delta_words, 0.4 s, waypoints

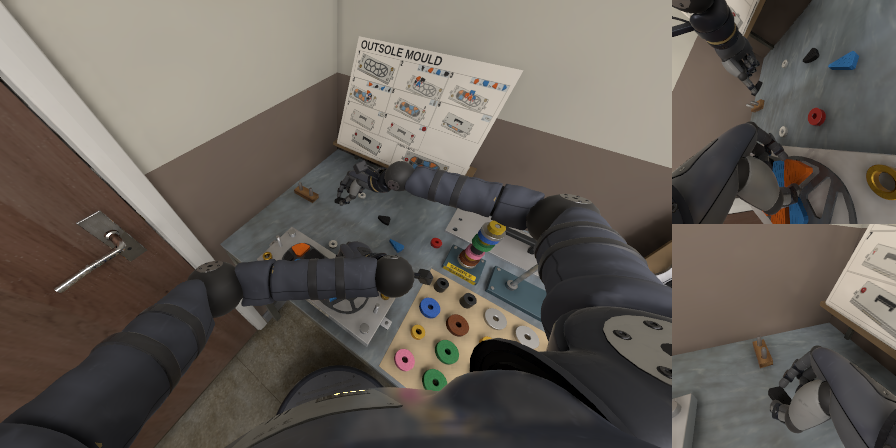R 17 536 523, -53 84 -12, -24 -2 97, 10, tips 16 30 124, 16 65 126, 7 44 64, -10 42 57, -22 41 52. L 34 566 285, -37 93 -1, 8 2 -100, 22, tips 15 -21 124, 15 -70 125, 6 -44 65, -10 -42 57, -22 -41 52. Base. Head -14 52. Camera 630, 0 79 61, 100 0 0

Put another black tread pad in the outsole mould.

R right 0 close 10t500505499i501493498m500500500r500500500l501500500 L left 1 down 9 near 1 ccw 1 close 15t501494499i501507499m500500501r499500501l501501501 B500500500 E500500
